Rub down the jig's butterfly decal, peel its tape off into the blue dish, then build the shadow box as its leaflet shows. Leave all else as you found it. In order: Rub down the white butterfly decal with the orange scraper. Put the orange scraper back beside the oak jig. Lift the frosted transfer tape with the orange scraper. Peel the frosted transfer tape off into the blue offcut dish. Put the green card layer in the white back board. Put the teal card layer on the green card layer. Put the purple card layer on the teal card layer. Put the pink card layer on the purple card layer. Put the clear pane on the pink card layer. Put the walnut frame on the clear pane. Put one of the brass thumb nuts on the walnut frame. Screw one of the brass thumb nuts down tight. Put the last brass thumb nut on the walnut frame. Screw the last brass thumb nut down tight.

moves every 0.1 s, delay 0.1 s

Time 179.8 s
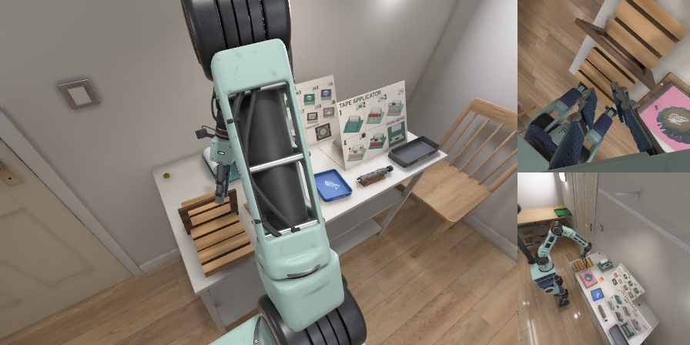C547 R470643362489595471511530595028e493521316 E471546

R473499498510482491500e456504471
R471499498511481490500e451508466
R471499498511482490500e453511464
R470502498512480489500e451516459
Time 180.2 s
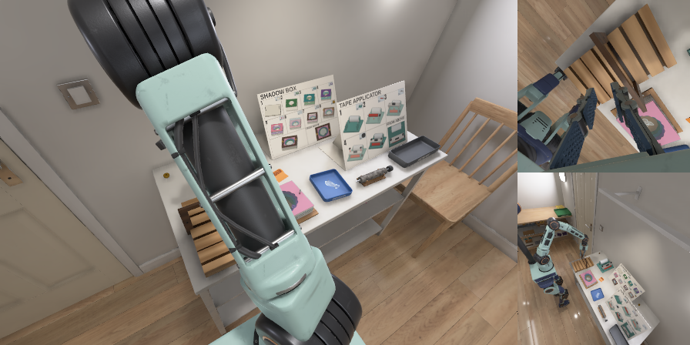C547 R458642362509599487487515598028e476522304 E471546

R467507499514477487500e448523452
R470507499513479488500e456524456
R484504499507488494500e478514475
hold
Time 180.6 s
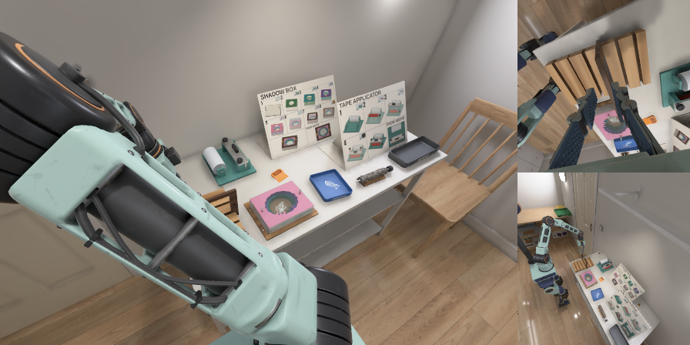C547 R446644361527596511458502591028e456530286 E471546

R501500501500500500500
hold
hold
hold
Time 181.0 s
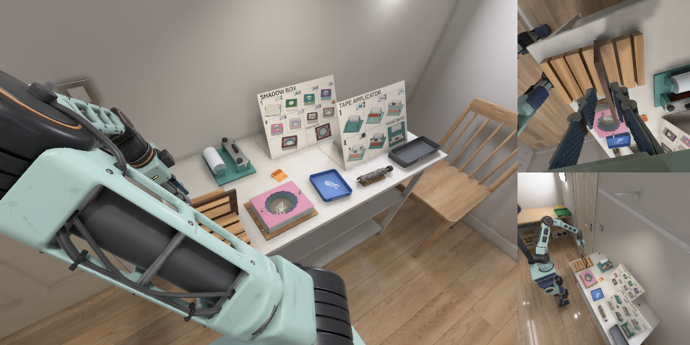C547 R444644361528595513455501589028e454532283 E471546

R503514501e491509499
R506527503e482519498
R508532503500500501500e479523498
R508528504e482522499
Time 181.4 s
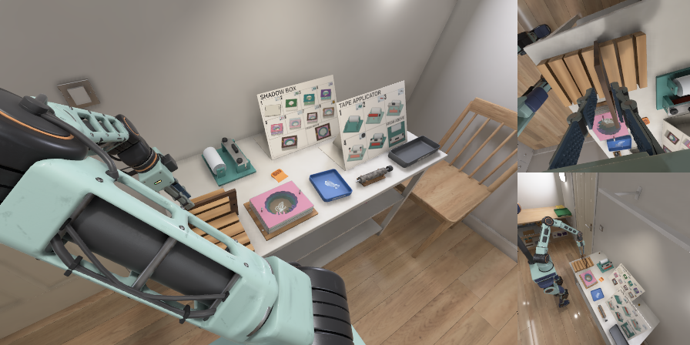C547 R445650362528595513455501589028e450536283 E471546

R505516502e490513499
hold
hold
R500500500500499500472
